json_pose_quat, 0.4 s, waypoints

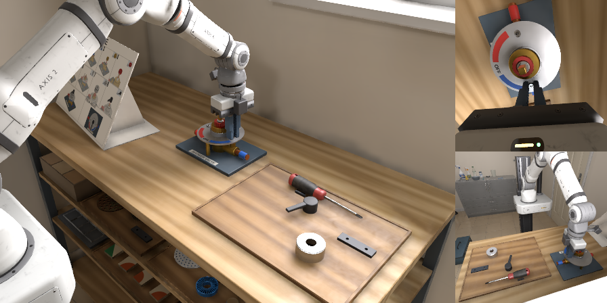R 717 36 79, 1 0 -100, 99 -15 1, 9. Base. Camera -15 -664 639, 61 60 -52, 70 -72 -1
{"arm": {"position": [0.717, 0.036, 0.079], "rotation": [0.005, 0.757, 0.653, 0.003], "gripper": 0.009}, "base": [0.000, 0.000, 0.000]}

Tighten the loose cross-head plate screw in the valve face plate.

{"arm": {"position": [0.717, 0.036, 0.080], "rotation": [0.003, 0.966, 0.260, 0.006], "gripper": 0.000}}
